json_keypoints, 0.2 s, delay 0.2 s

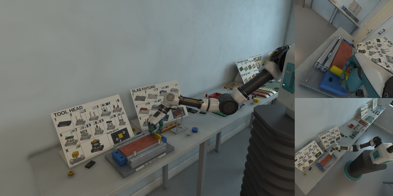R 635 -158 80, 8 8 -99, 74 67 11, 1, tips 17 33 107, 19 53 109, 6 45 63, -10 43 56, -22 41 51. Base. Camera 524 794 664, 14 -93 -35, -99 -14 -4
{"arm": {"points": [625.3, -167.0, 199.2, 626.9, -164.8, 78.8, 642.3, -150.8, 81.1], "thumb": [16.9, 32.9, 107.4], "index": [18.8, 53.1, 109.2], "middle": [6.1, 44.7, 62.6], "ring": [-10.0, 43.3, 56.3], "little": [-21.7, 41.4, 51.3]}, "base": [0.0, 0.0, 0.000]}

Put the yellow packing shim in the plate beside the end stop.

{"arm": {"points": [625.2, -167.1, 188.7, 627.2, -164.6, 68.3, 642.2, -151.1, 70.6], "thumb": [16.1, 35.7, 105.0], "index": [20.4, 44.5, 103.3], "middle": [6.1, 44.8, 62.6], "ring": [-10.1, 43.5, 56.2], "little": [-21.4, 41.4, 51.2]}, "base": [0.2, 0.2, 0.000]}
